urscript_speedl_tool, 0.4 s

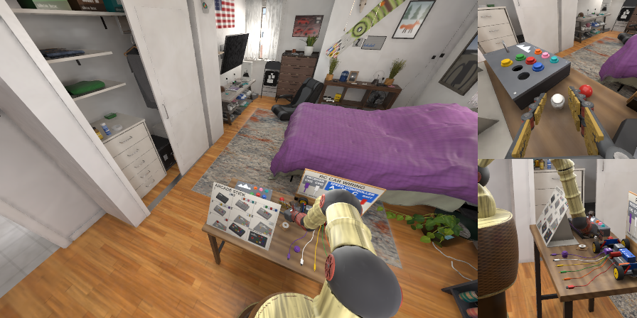R 272 980 629, -38 54 75, 89 0 45, 49. Base. Camera 1021, 0 66 76, 100 0 0

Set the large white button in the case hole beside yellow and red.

speedl(in_tool([-0.012, 0.000, 0.006, 0.01, 0.00, 0.01]), a=5)
rq_move(201)
set_base([0.000, 0.000, 0.000])
